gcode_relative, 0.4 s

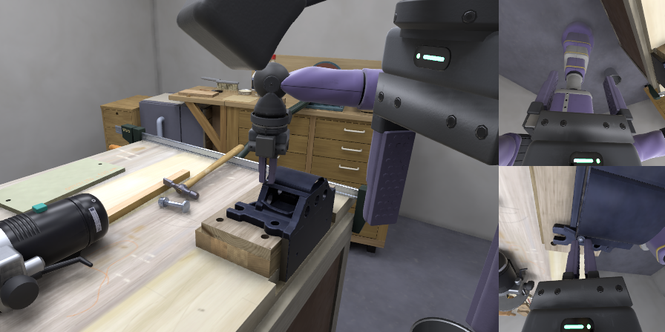R 271 -487 1043, -1 0 -100, -89 45 1, 7. L 328 -14 1221, 0 0 -100, 0 -100 0, 68. Camera 442 103 1313, -21 -90 -38, -98 21 3

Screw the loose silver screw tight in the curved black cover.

T1 G91 G1 X3.1 Y-4.0 Z0.0 A-0.2 B-0.1 C-42.7 S4.8
T2 G91 G1 X0.2 Y0.2 Z-0.1
